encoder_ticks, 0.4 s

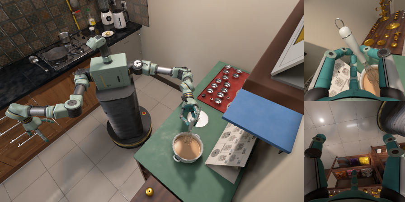R joints 97 -4 74 94 32 134 -52, 427 -484 188, 0 0 -100, 0 100 0, 142, tips 0 -82 147, 71 41 147, -71 41 147. L joints 72 71 -49 96 -126 38 -78, 662 442 344, 98 -18 -13, -18 -98 2, 15, tips 0 23 146, 9 -8 143, -8 -8 143. Torso joints 247. Base. Camera 1053 199 1069, -63 6 -77, 18 98 -6
3157,1999,2893,3120,2408,3571,1460,142,0,-82,147,71,41,147,-71,41,147,2865,2854,1487,3144,615,2485,1160,15,0,23,146,9,-8,143,-8,-8,143,247,0,0,2048

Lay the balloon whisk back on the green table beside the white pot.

3157,1999,2893,3120,2408,3571,1460,142,0,-82,147,71,41,147,-71,41,147,2868,2848,1500,3150,595,2550,1253,0,0,-1,133,12,7,140,-8,9,137,247,0,0,2048
